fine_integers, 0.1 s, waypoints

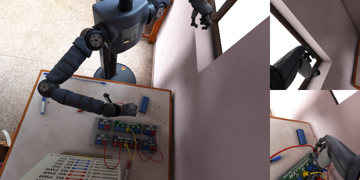R 477 -244 157, 29 10 -95, 20 97 16, 2, tips 18 34 106, 19 59 108, 6 44 63, -10 43 56, -22 42 51. L 386 212 537, 50 0 -87, -87 0 -50, 12, tips 17 -28 106, 17 -66 108, 6 -43 74, -10 -40 66, -21 -39 60. Base. Camera 552 -450 1044, -19 34 -92, 62 77 16
47707,-24447,15724,3224,28349,1879,243,1788,3412,10582,1878,5861,10810,628,4449,6303,-1011,4335,5563,-2183,4171,5083,38638,21216,53714,-19287,19273,-5162,1204,1709,-2782,10603,1725,-6632,10808,609,-4341,7445,-1004,-4028,6624,-2145,-3916,5956,0,0,0

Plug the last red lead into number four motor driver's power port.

46383,-26348,17861,6000,29366,1822,33,1857,4210,10189,1978,5061,10310,629,4452,6294,-1024,4371,5538,-2103,4057,5226,38629,21201,53676,-19288,19273,-5161,1155,1707,-2766,10611,1698,-6632,10807,601,-4311,7440,-1012,-4016,6664,-2100,-3896,6026,10,-3,-4
